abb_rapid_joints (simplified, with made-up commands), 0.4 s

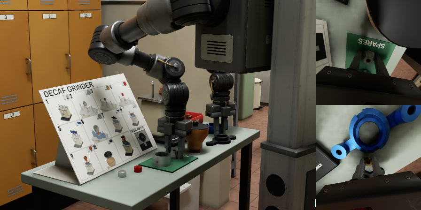R joints 79 29 -125 110 -54 -23 1, 390 -225 14, 0 0 -100, -23 -97 0, 21. L joints 72 7 -122 117 -67 -31 126, 299 98 18, 0 0 -100, -96 -29 0, 38. Torso joints 793. Base. Camera -814 1095 510, 75 -62 -21, -64 -77 0
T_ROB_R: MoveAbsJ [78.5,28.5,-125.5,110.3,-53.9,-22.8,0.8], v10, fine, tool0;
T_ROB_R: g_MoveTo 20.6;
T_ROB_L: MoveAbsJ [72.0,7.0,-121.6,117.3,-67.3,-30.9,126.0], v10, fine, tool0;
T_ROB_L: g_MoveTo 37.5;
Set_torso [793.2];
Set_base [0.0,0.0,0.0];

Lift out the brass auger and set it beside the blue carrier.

T_ROB_R: MoveAbsJ [78.5,28.6,-125.5,110.3,-53.8,-22.7,0.8], v10, fine, tool0;
T_ROB_R: g_MoveTo 37.6;
T_ROB_L: g_MoveTo 31.6;
Set_base [0.1,0.0,0.0];
